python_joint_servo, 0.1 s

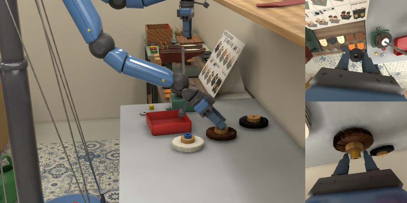R joints 23 17 52 0 -25 1, 621 -444 57, 65 -28 -71, 39 92 0, 44. L joints -13 49 56 0 -106 160, 680 77 312, 0 0 -100, -54 -84 0, 38. Torso joints 831. Base. Camera -56 -1913 682, 25 91 -32, 96 -28 -4
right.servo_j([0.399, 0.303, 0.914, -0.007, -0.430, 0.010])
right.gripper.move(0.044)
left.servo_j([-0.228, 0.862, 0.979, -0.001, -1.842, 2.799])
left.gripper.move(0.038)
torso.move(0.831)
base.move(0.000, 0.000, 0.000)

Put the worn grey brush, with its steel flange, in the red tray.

right.servo_j([0.397, 0.259, 1.037, -0.009, -0.508, 0.012])
left.servo_j([-0.228, 0.860, 0.984, -0.001, -1.844, 2.799])
left.gripper.move(0.028)
